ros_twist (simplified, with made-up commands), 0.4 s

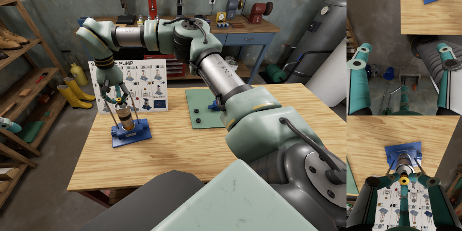R 588 -111 248, 0 0 -100, 81 59 0, 23, tips 0 -20 146, 16 10 147, -16 9 147. L 438 216 395, 0 0 -100, 0 -100 0, 142, tips 0 82 147, 71 -41 147, -71 -41 147. Base. Head -35 48. Camera 92 -44 639, 55 -38 -74, -57 -82 0

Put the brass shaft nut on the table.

right_twist: {linear: {x: -0.001, y: 0.001, z: 0.000}, angular: {x: 0.00, y: 0.01, z: 1.62}}
right_gripper: {position: 0.005}
right_thumb: {thumb_x: 0.000, thumb_y: 0.023, thumb_z: -0.011}
right_index: {index_x: -0.028, index_y: -0.016, index_z: -0.019}
right_middle: {middle_x: 0.030, middle_y: -0.016, middle_z: -0.018}
left_twist: {linear: {x: 0.000, y: 0.000, z: 0.000}, angular: {x: 0.00, y: 0.00, z: 0.00}}
left_gripper: {position: 0.142}
left_thumb: {thumb_x: 0.000, thumb_y: 0.000, thumb_z: 0.000}
left_index: {index_x: 0.000, index_y: 0.000, index_z: 0.000}
left_middle: {middle_x: 0.000, middle_y: 0.000, middle_z: 0.000}
cmd_vel: {linear: {x: 0.000, y: 0.000}, angular: {z: 0.000}}
head: {pan: 0.00, tilt: 0.00}
